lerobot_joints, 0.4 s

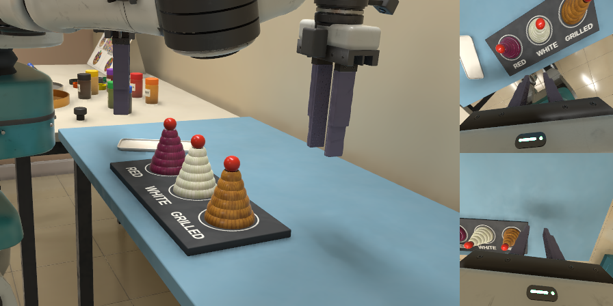R joints 91 79 -77 103 93 -103 37, 401 -441 161, 0 0 -100, -23 -97 0, 37. L joints 96 -9 -80 104 98 -97 87, 246 -105 161, 0 0 -100, -46 -89 0, 37. Torso joints 380. Camera -146 -954 361, 57 77 -29, 81 -58 5
{"right_j1.pos": 90.7, "right_j2.pos": 79.3, "right_j3.pos": -77.1, "right_j4.pos": 103.0, "right_j5.pos": 93.4, "right_j6.pos": -103.2, "right_j7.pos": 37.4, "right_grip.pos": 29, "left_j1.pos": 96.3, "left_j2.pos": -9.0, "left_j3.pos": -80.3, "left_j4.pos": 104.4, "left_j5.pos": 98.4, "left_j6.pos": -97.0, "left_j7.pos": 87.1, "left_grip.pos": 29, "t1.pos": 380.2}

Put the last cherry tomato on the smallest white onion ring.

{"done": true}
